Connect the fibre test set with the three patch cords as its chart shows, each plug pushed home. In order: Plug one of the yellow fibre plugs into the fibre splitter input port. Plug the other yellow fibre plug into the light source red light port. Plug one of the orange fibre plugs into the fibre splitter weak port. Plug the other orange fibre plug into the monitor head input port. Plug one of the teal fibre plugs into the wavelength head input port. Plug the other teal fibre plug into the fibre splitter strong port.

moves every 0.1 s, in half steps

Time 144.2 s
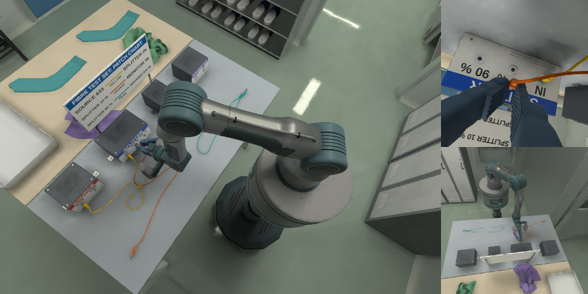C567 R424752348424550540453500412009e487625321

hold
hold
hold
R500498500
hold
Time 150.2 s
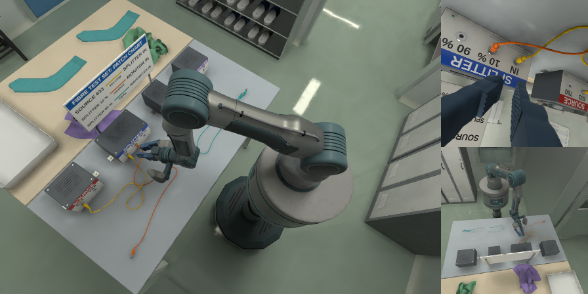C567 R429742334415550516482500402017e489617322

R517454416498440482500
R515456417497440480500
R516456422500440480500
R518454423504440480500
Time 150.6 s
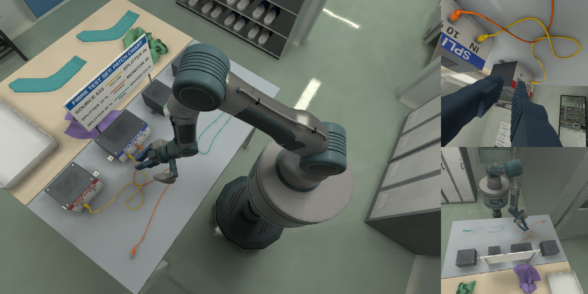C567 R432733317423562482523500403017e497602326

R519454420505440483500
R519452420507440483500
R520454420508442482500
R520452422509446484500
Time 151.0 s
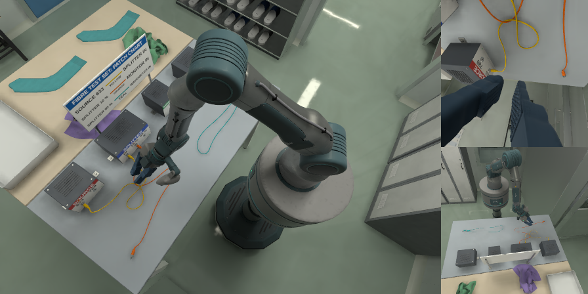C567 R436724300445572458560500420017e505590323

R518458435510456490500
R515468453508468494500
R509480473504482496500
R503490489500492497500
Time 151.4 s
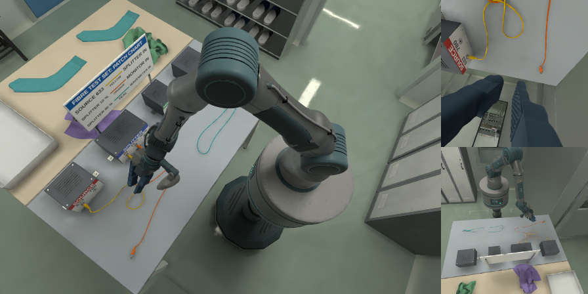C567 R438718291457576452575501434017e509584318

R503496497
hold
hold
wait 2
R506498500
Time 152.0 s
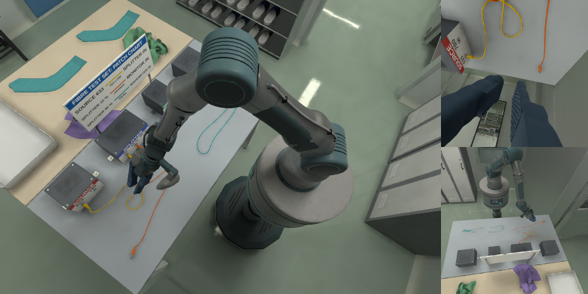C567 R438719291457576451575500434017e509584318

hold
hold
hold
R501504492499498501500
R499516477496494501500
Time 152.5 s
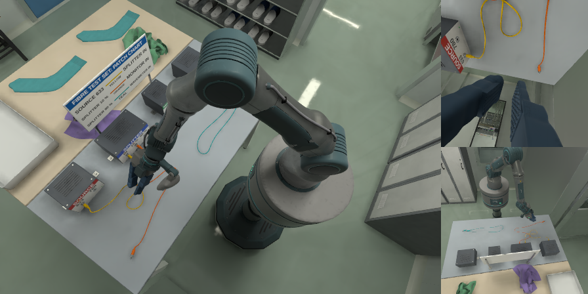C567 R438720290458576450576500435017e508585318

R496534456491488502500
R492548438487484503500
R490560422481478502500
R489566415477472503500
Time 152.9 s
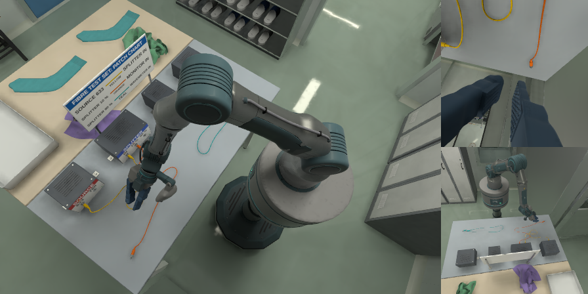C567 R435731276465570437584494446017e499597315

R489570411474470502500
R491570412472470502500
R491570411474472500500
R492570414476476498500
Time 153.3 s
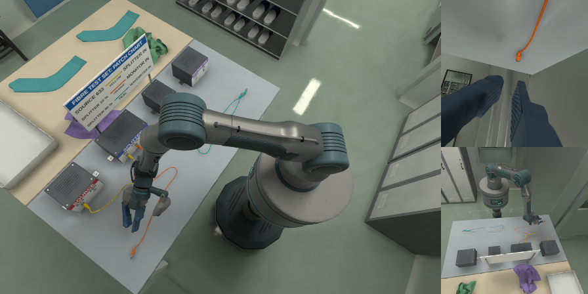C567 R433745259478558422593487465017e487620310

R492566422481480499500
R493560434486486498500
R496544455491492500500
R497528475
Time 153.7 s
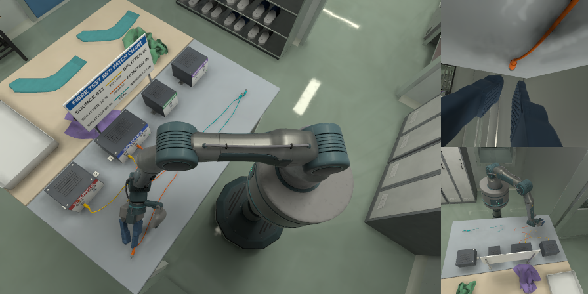C567 R431759245489550414596482478017e483641304

R498510492
hold
hold
hold
hold
